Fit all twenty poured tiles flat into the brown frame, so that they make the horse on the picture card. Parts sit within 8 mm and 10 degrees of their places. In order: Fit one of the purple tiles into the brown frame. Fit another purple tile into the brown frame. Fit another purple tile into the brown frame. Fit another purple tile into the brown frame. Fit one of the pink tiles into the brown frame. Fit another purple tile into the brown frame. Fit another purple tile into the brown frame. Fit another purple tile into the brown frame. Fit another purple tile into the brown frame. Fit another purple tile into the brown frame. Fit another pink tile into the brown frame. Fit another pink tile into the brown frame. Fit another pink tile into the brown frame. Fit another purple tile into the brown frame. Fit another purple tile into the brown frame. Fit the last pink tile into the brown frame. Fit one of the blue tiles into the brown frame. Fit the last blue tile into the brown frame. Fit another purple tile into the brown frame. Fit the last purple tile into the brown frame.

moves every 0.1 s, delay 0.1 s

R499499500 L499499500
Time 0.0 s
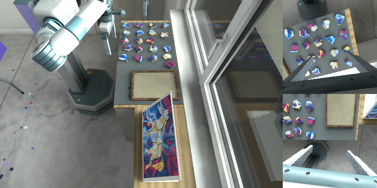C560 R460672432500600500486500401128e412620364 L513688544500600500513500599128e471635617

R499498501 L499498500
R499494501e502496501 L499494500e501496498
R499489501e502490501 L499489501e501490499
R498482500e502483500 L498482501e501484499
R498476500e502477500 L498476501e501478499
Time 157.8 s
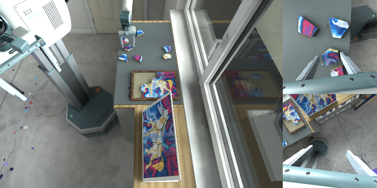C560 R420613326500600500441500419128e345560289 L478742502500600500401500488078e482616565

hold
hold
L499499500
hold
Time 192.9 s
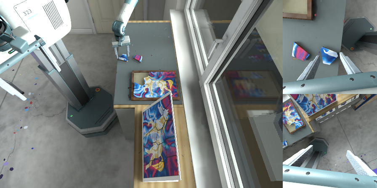C560 R420613326500600500441500419128e345560289 L468741475500600500403500477075e495637546

hold
hold
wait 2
L499499499
hold
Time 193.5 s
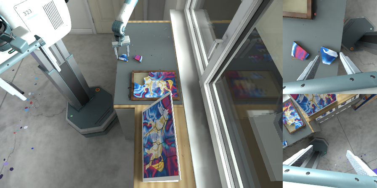C560 R420613327500600500441500419128e345560289 L468742475500600500403500477075e495637546

hold
hold
L500506501
L501512502500499500500
L500514502
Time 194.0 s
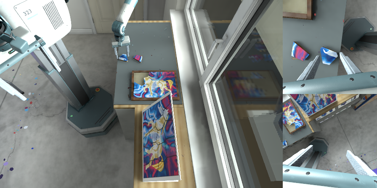C560 R420613327500600500441500419128e345560289 L468742475500600500403500477075e495637546

L500511501
L499507501
L499503501500500500460
L499501501500500500460
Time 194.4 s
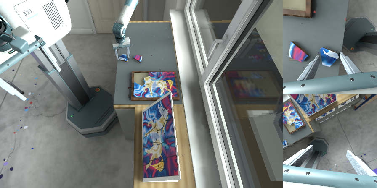C560 R420613327500600500441500419128e345560289 L468746475500600500403500476075e495639545

L499500500500500500460
L499499500500500500490
L499498500500500500490
L500492499500501500490
L501485497500504500500
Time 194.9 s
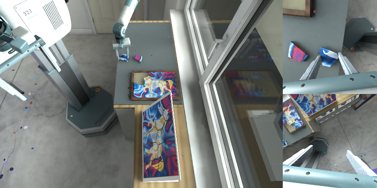C560 R420613327500600500441500419128e345560289 L468746475500600500403500476065e495639545

L508476487500516500500
L515472474500531500500
L522474462500545500500e524493468
L527480454500555500500e529494459
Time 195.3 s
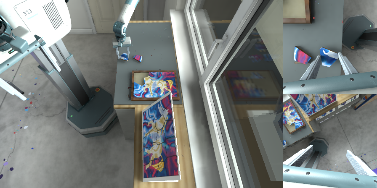C560 R420613327500600500441500419128e345560289 L470740472500600500400500490065e497637544

L530487450500560499500e531495451
L530491449500562499500
L531494448500562499500
L531496448500562500500
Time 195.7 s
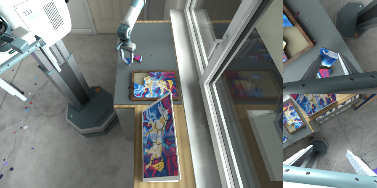C560 R420613326500600500441500419128e345561289 L480735455500600500418500558065e508635526

L531499448500562500500e524490445
L531501449500563500500e522487444
L531502448500563499500
L531504449500562499500
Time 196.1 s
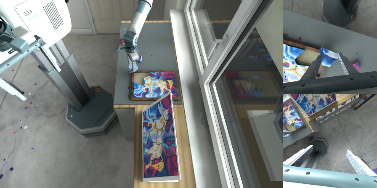C560 R420613327500600500441500419128e345560289 L489735440499600500465500594065e513632513

L529505451499559499500
L527506456499554500500
L520507466499542500500
L513508478500528499500
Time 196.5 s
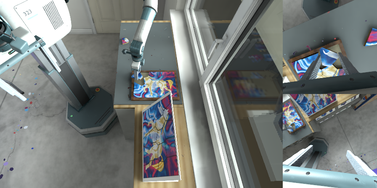C560 R420613326500600500441500419128e345560289 L499737424500600500530500595065e518629497

L507506488500516499500
hold
hold
hold
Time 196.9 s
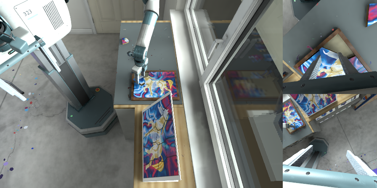C560 R420613326500600500441500419128e345560289 L502739418500600500553499585065e518629490

hold
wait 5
L500501502
L500504502
L500505502
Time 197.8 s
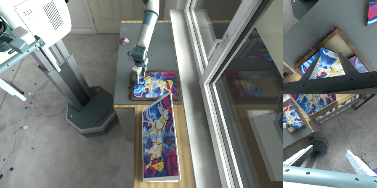C560 R420613326500600500441500419128e345560289 L502740418500600500554500584065e518630490

L500506501
L500505500
L500504499
L500503499
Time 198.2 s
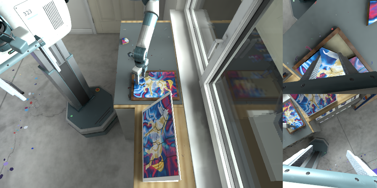C560 R420613326500600500441500419128e345560289 L503742418500600500554500584065e518631490

L500502499
hold
L500500500
hold
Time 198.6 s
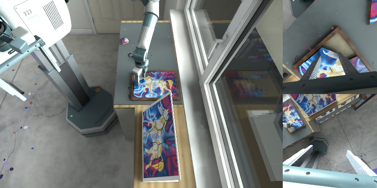C560 R420613326500600500441500419128e345560289 L503743418500600500554500584065e518631489

hold
L500500500500500500510
L500500500500500500509
hold
L499500501
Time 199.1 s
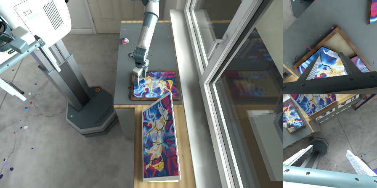C560 R420613326500600500441500419128e345560289 L503743418500600500554500584074e518631489

L499496502500499500500
L498490505500498500500
L494483516500490500500e501490516
L488480536500478500500e498489536
L481482556500466500497e493492556
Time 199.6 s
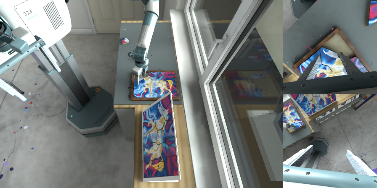C560 R420613326500600500441500419128e345560289 L502740420500600500549500587074e518629494

L476486572500456500500e486496572
L474490581500451500500e479498580
L473491584500448500497
L472493585500447500494
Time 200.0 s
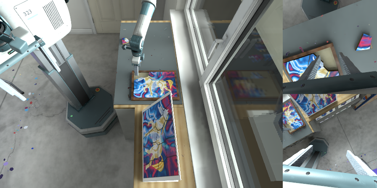C560 R420613327500600500441500419128e345560289 L496735442500600500504500600068e513628519

L472494585500447500500
L471496585500447500500
L471498585500447501500
L472500585500447501500
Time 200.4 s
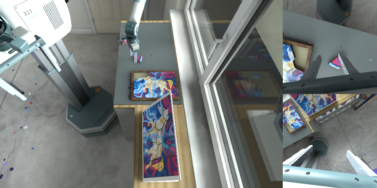C560 R420613327500600500441500419128e345560289 L487734469501600500448501585065e498625546

L472503585500447500500
L472504585501447500500
L471505585501447500500
L472506582500449500500e446463542
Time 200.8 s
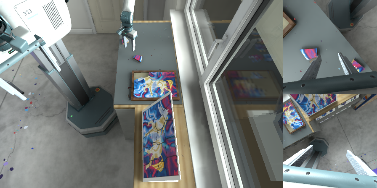C560 R420613327500600500441500419128e345560289 L479735497500600500409500542065e480615566

L474509578500452500500e450468535
L478512564500460500500
L484515544500472500500
L491514525500484500500
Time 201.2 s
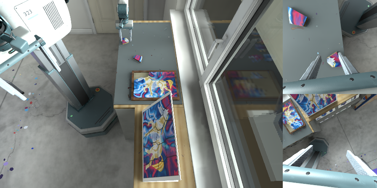C560 R420613327500600500441500419128e345561289 L472738520500600500400500492065e467606576

L495509511
hold
hold
hold
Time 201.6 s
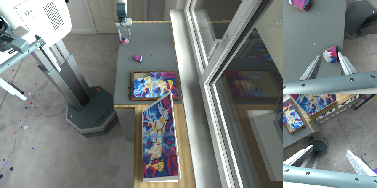C560 R420613327500600500441500419128e345561289 L470742525500600500402500483065e467606576

hold
hold
hold
L499499499
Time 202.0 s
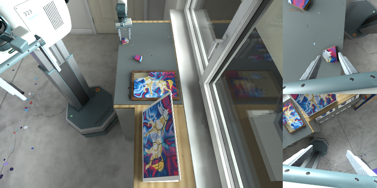C560 R420613327500600500441500419128e345561289 L470742525500600500401500483065e467606576

hold
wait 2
L500506500
L501511501
L501513501
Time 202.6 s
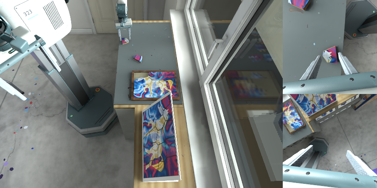C560 R420613327500600500441500419128e345561289 L470743525500600500401500483065e468607575

L500511501500499500500
hold
L499503500500500500460
L499500500500500500460
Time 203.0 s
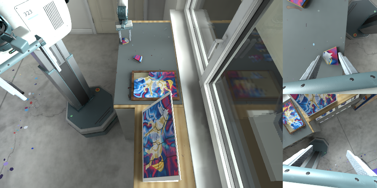C560 R420613327500600500441500419128e345561289 L471746525500600500402500482055e470609574

L499499500500500500460
L499499500500500500490
L499498500500500500490
L499493500500500500490
L500485497500502500500
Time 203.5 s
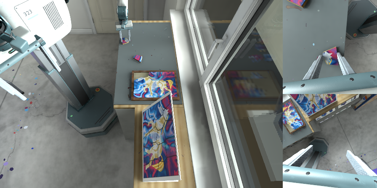C560 R420613327500600500441500419128e345561289 L471746525500600500402500482055e470609574

L505477484500508500500
L512471468500517500500
L520474449500526500500
L526480436500534500500
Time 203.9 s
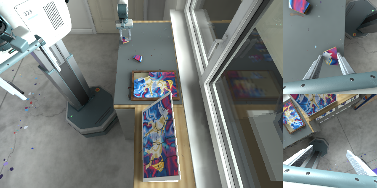C560 R420613327500600500441500419128e345561289 L473739519500600500400500493055e470608574

L529486428500539500500
L531489425500541499500e552531458
L531492423500541499500e554531450
L532493423500541499500e556527442
